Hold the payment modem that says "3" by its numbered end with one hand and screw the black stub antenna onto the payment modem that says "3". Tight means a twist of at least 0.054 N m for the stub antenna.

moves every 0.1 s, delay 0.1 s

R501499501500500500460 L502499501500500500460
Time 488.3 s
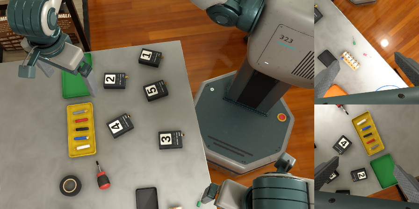C567 R442676339500600500409500542128e463611422 L542677258500600500591500458128e626623257

R501501500500496500460 L501499504501495502460
R500505498500490500460 L501498508502486504460
R499511496500481500460 L501496515505473507460
R497516494500472500460 L501495523508461510460
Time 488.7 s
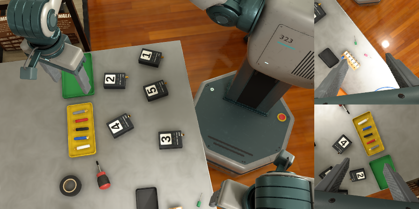C567 R442677339500600500407500536065e463611422 L542677260497600501594503466073e628623257

R496520493500466500474 L501494528511453511471
R495522492500463500500 L501494530514449511500e532494495
R495523492499462501500 L501493531517448511500e533493496
R495523492499462501500 L501492531519448510500e533493497
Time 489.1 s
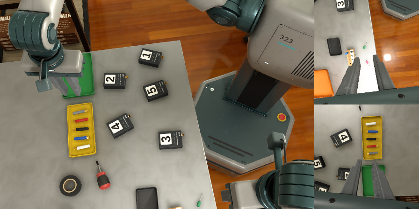C567 R440684336501600501400501498024e459616420 L542676268482598508597516520030e636622255

R495522492499462500500 L501492531522449509500e532495497
R495522492500462500500 L501492531524450508500e531495498
R495522492500462500500 L501492530527451507500e532496498
R495523492500462501500 L501492530529452506500e530495500
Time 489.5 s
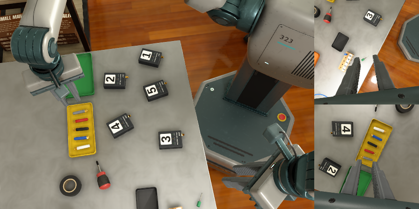C567 R438694333501600500414501450024e455623416 L542673280463591517560509579030e650618254

R495522492499462501500 L501491530531453505500
R495523492499462500500 L501492531532455504500
R495522492499462500500 L501491531534456503500
R494523492500462500500 L502491530536458502500
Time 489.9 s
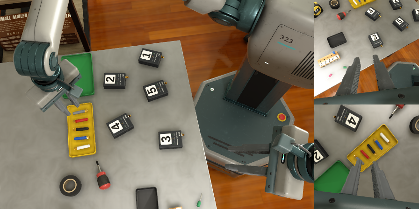C567 R436702330500600500444500417024e453627413 L542671290447581524511478597030e660615255

R495522492500462500500 L502491530539459501500e524489507
R495522492500462501500 L502491530541461500500
R495525492499463501500 L502490530542463499500
R495531493499465500500 L503490530543465498500
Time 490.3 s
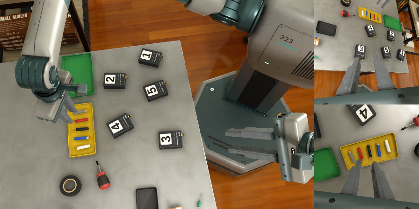C567 R433710327500600501485501401024e451630410 L542668300434568531470438572030e668610259

R496534495499472500500 L503491528541469498500
R498535497500482500500 L502492524538473498500
R500529499500491501500 L502493519531479498500
R501523500 L502494515524485499500
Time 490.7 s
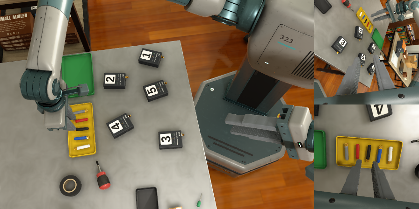C567 R432722326500600501511501401024e450634406 L542665308424555535451416524030e672604263

R501514500499499500500 L502496510516491499500
R501507500
R501502500
hold
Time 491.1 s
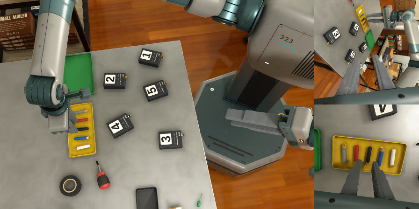C567 R432726325500600500512500401024e449636406 L542664311422551536448415508030e673603264

hold
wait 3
R502497501 L502499501
L503499502
hold
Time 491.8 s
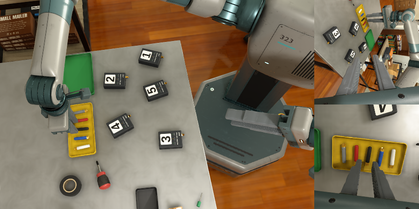C567 R432726325500600500512500401024e449636406 L542664311422551537448415508030e673603264

R502498501
hold
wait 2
R501500500
R501502500
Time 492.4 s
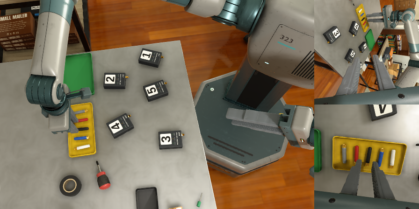C567 R432725326500600500512500401024e449636406 L543664311422551537448415509030e673603264

R501504499
R501505499500501501500
R501506500
R501506500
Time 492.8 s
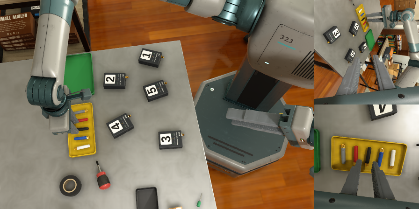C567 R432727325500600500511500401024e449636406 L543664311422551537448415509030e673603264

R501506500
R501506499
R501506500
R501506500
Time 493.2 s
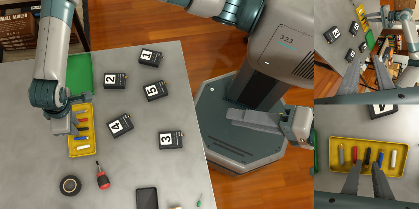C567 R432730325500600500511500401024e449637405 L543664311422551537448415509030e673603264

R501506501
R501506501
R501506500
R501506500
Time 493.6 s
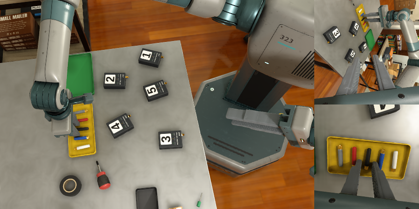C567 R432732325500600500511500401024e449638404 L543664311422551537448415509030e673603264

R501505500
R501499501
hold
hold
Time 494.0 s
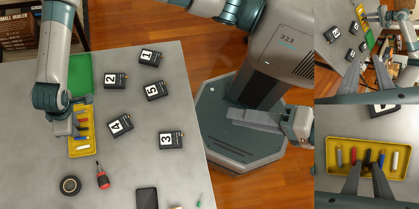C567 R432733325500600500511500401024e449638404 L543664311422551537449415509030e673603264

hold
hold
hold
R501499500500500500476
hold
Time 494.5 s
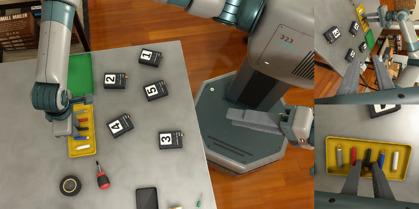C567 R432733325500600500511500401013e449638404 L543664311422551537449415509030e673603264

hold
R501499501
R501496501
R501484501
R505470500500501500500
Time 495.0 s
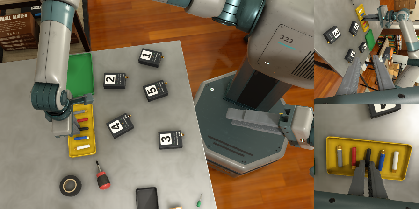C567 R432732325500600500511500401009e449637405 L542664311422551537448415509030e673603264

R518454499500503497500
R535446498500506494500
R554448497499508491500
R568456497499510489500
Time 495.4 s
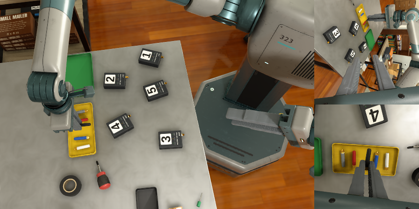C567 R441716324505600499505498400009e451632408 L543664311422551537449415509030e673603264

R575462496500511487500
R578464496500512486500
R579464496501512486500
R579464496501511486500
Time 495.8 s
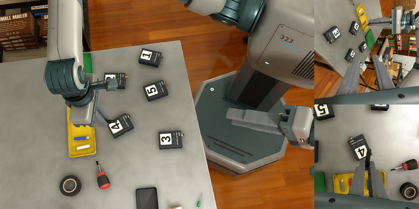C567 R466704322518598497492498400009e453626409 L543664311422551537448415509030e673603264

R579464496501511485500
R579464495501511485500
R579464495502511485500
R579463495503511485500
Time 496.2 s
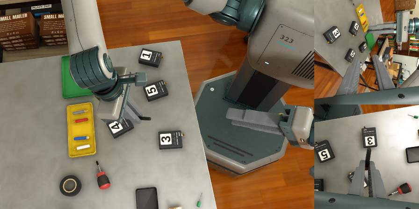C567 R492692320533594494479501402009e456620408 L543664311422551537448415509030e673603264

R579463496503511485500
R577464496503511486500
R570467495503510487500
R559472495502507489500
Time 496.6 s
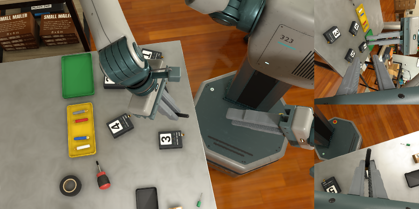C567 R514682319544589493469508405009e459614405 L543664311422551537448415509030e673603264

R545477494501505492500
R532483493
R519489495
hold
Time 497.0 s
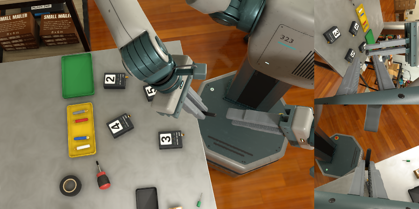C567 R529674317551586491464512407009e462608401 L543664311422551537449415509030e673603264

hold
hold
L500500501
L496502503
L490506505
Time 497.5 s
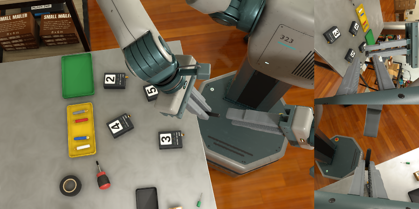C567 R530674316551585491464512407009e463607400 L542664311422551537449415509030e672603264

L482511508
L477514510
L477514510
L481511508
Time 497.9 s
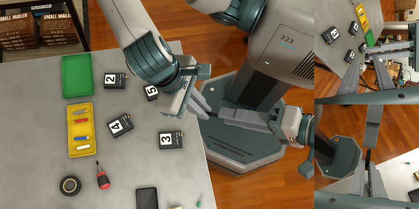C567 R530674316551585491464512407009e463607400 L536668314422551537448415509030e662600265

L489506505
hold
hold
hold
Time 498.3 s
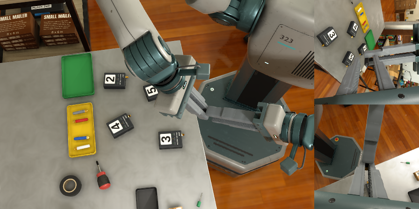C567 R530674316551585491464512407009e463607400 L532671315422551537449415509030e657599266

hold
hold
L501499500500500500470
hold
hold
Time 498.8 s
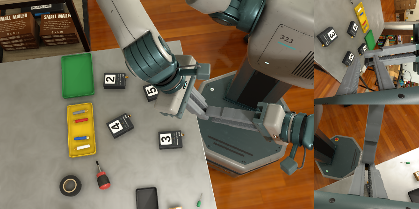C567 R530674316551585491464512407009e463607400 L532671315422551537448415509021e657599266

hold
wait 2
R501499501500500500540
R501499501500500500540
R501499500500500500540
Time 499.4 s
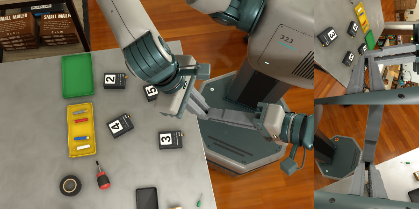C567 R530674316551585491464512407033e463607401 L532671315422551537448415509008e657599266

R501499500500500500533
hold
hold
hold
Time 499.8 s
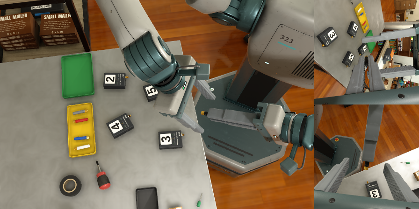C567 R529674316552585491464512407081e463607400 L532671315422551537448415508008e657599266

hold
R496503503
R487509508
R475523511499497504500
R464539510498492511500
R462553505497486520500
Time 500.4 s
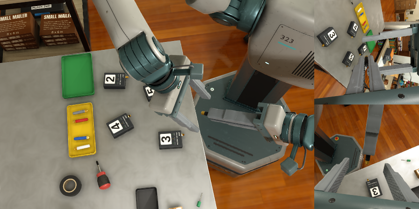C567 R524678318550586491465511407081e460611403 L532671315422551537448415508008e657599266

R465560498497480526500
R470563493497477530500
R472563491498475532500
R475561492499477528500e514490444
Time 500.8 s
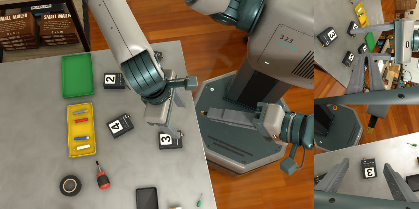C567 R512699318525597497486501401081e462608392 L532671315422551537448415508008e657599266

R481556495501482522500e505506449
R488549497501489514500e499515459
R495539499
R499526500499498503500
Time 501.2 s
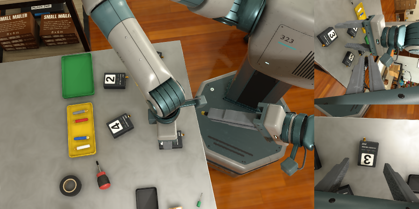C567 R505718316502600501505501400081e463611377 L532671315422551537448415508008e657599266

hold
hold
R501500500
hold
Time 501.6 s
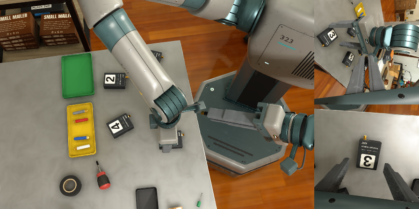C567 R505723316500600500506500400081e463612376 L532671315422551537448415508008e657599266

hold
hold
R502504500
R502510500
R502518500
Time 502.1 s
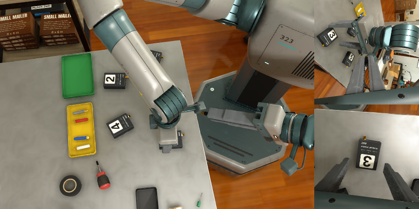C567 R505724316500600500506500400081e463612375 L532671315422551537448415508008e657599266

R501523500
R501523500
R501519501
R501511501
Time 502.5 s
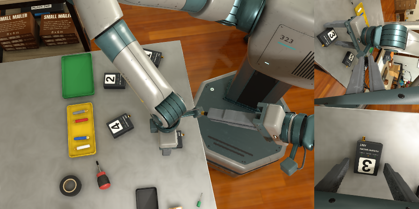C567 R505732316500600500506500400081e462616370 L532671315422551537448415508008e657599266

hold
hold
hold
R501499500500500500460
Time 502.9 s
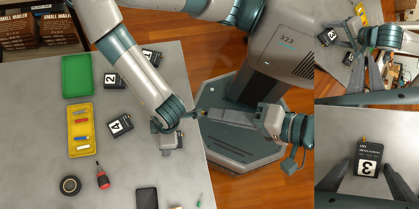C567 R505733316500600500506500400081e462616370 L532671315422551537448415509008e657599266

R501499500500500500460
R501499500500500500460
R501499501500500501490
R501497501500500501490
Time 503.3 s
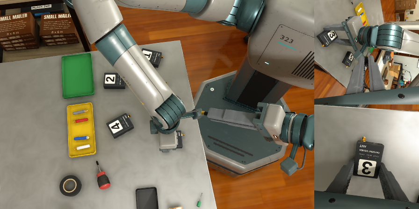C567 R505733315500600500506500400054e462616370 L532671315422551537448415508008e657599266

R501486501500500500490
R501472501
R501452502499503496500
R502438505499507491500
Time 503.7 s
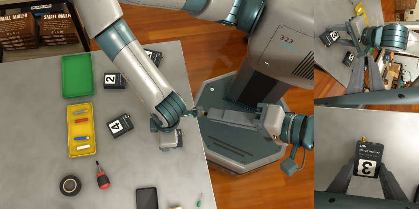C567 R505726316501600500506500400054e463613374 L532671315422551537448415508008e657599266

R502434510499514483500
R502439513500520476500
R502444516502523471500e476534566
R502447515503524469500
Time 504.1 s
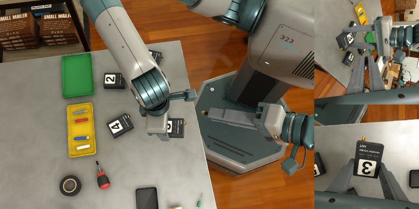C567 R506705319524597496485500401054e457616397 L532671315422551537449415508008e657599266

R506449512504521472500
R511454507504517476500
R517464501504511485500
R519476496502506492500
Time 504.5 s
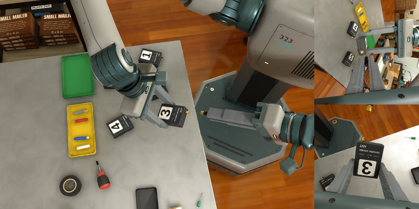C567 R507691322548588492467509406054e454624409 L532671315422551537448415509008e657599266

R515487495501502497500
hold
hold
hold
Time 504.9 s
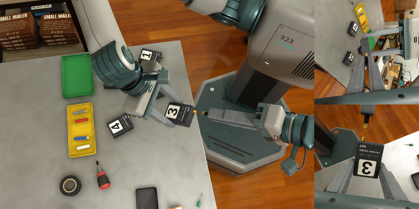C567 R512686321551585492465513407054e454623408 L532671315422551537448415508008e657599266

hold
hold
L499502502
L495504504
L493505505
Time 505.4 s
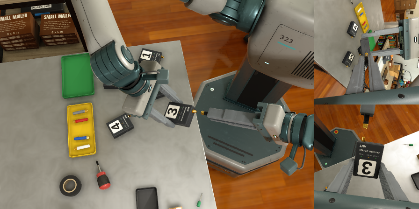C567 R512686321551585492465512407054e454623408 L532671315422551537448415508008e656599266

L493504504
L495503503
R502498501 L497502503
L498502502
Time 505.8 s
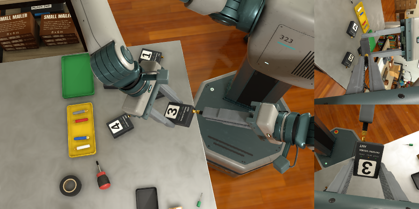C567 R511687321552585492465512407054e454623408 L529673316422551537448415508008e652598267

L498501502
hold
hold
hold
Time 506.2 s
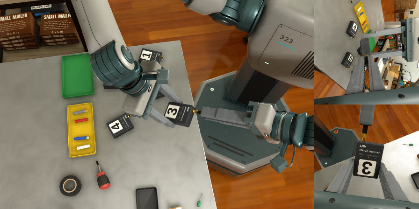C567 R511687321551585492465512407054e454623408 L528673317422551537449415508008e652598267

L500500501482511508500
L500500501465522516500
L500500501452530522500
L500500501448533524500
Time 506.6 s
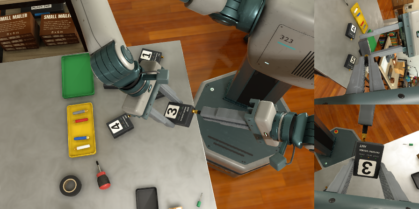C567 R511687321551585492465512407054e454623408 L528673317422551537461415535008e651598268

L500500501447534524500
L500500501446534524500e493491509
L500500501446534524500e490482517
L500500501446534524500e486474526
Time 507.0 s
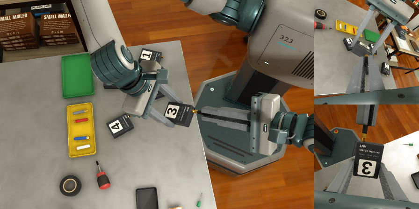C567 R511687321551585492465512407054e454623408 L528673317422550536506448585008e650594271

L500500502446535524500e484472530
L500500502446534524500e484474531
L500500501446534524500e485478528
L500500501447534524500e486482524
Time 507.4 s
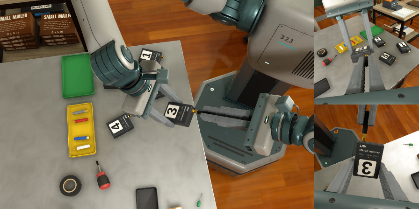C567 R511686321551585492465512407054e454623408 L528673317422550536548513586008e646586281

L500500501446535524500e486485522
L500500501446534524500e486487521
L500500502447534524500e491494511
L500500502448533523500e495499503
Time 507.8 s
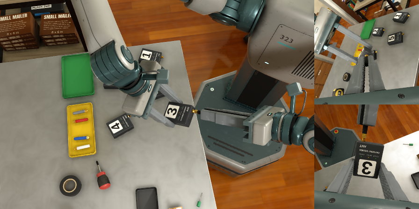C567 R511687321551585492465512407054e454623408 L528673317422550536562570536008e643581287

L500500501449533523500
L500500501449533523500e497502498
L500500501448533524500
L500500502447533524500
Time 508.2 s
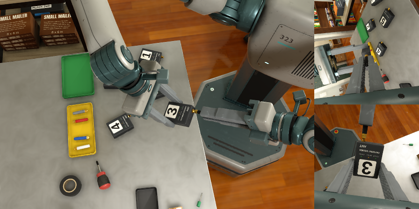C567 R511687321551585492465512407054e454623408 L528673317422550537544586476008e643581287

L500500502447533524500e498502498
L500500502448533523500
L500500501449533523500
L500500500449533523500e498502497
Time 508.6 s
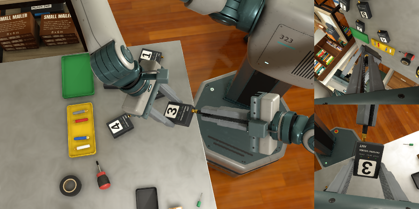C567 R511687321551585492465512407054e454623408 L528673317422550536496554416008e643581288

L500500501448533523500
L500500501447533524500e494497506
L502499501457527519500
L504498500474517512500e501499500
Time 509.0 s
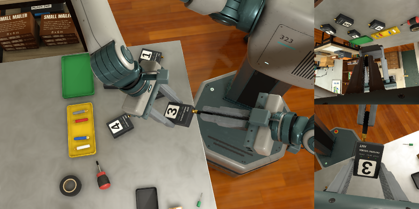C567 R511687321551586492465512407054e454623408 L528673317422550537454493411008e642580289

Le505502495
L504498499
R501499500
hold
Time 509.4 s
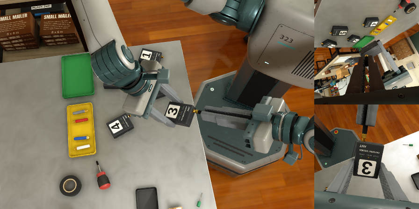C567 R512686321552585492465512407054e455622408 L529673317422550537447477419008e643581288

hold
L502499501500499500510e502503494
L502499501504497498500e505509486
L501499501520487491500e509515477
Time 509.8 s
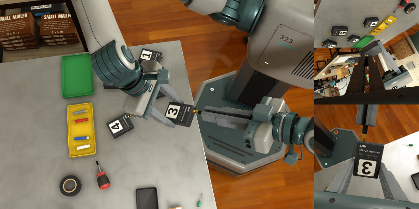C567 R511686321552585492465512407054e454622408 L529673317422550536447477418018e644581287

L501500501537476483500
L500500501550467477500e508520475
L500500501556464475500e508521474
L501500502557463474500
